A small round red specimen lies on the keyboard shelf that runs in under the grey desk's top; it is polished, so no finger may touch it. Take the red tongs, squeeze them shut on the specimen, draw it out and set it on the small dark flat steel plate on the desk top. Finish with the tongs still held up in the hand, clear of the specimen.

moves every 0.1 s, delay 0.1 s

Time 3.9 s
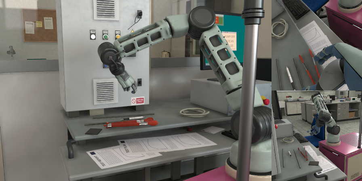C509 R491543554496558581577553466060t513503604i520575605m505575605r492534555l482533550e570472533

R495522513489515498500
R495522513489514498500
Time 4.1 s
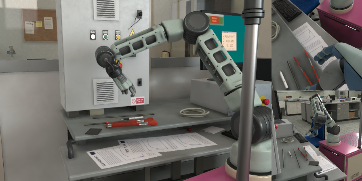C509 R490548557506564576573549453060t513503604i520575605m505575605r492534555l482533550e566477538

R496522512489514497500
R496523512489514497500
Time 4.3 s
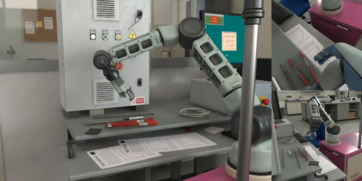C509 R489553559515571569568543441060t513503604i520575605m505575605r492534555l482533550e563482544

R496522511489514497500
R496522510488514497500
